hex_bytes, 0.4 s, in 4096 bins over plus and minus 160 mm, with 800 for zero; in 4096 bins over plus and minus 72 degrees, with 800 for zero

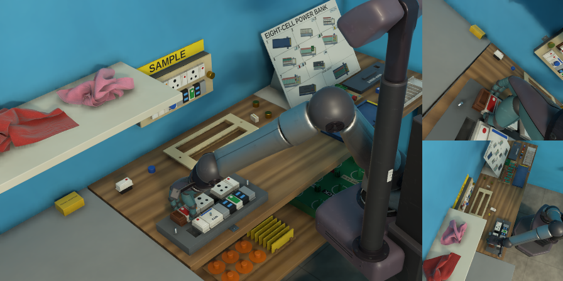R -134 1104 1233, 1 100 0, -68 0 74, 39, tips 15 19 124, 24 73 125, 7 74 125, -10 43 56, -22 42 51. Base. Camera 1148, -3 57 82, 100 5 0

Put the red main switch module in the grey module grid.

7FC80F815800800800B827D969D84E8108A381E8048A2829800800800800800800800800800
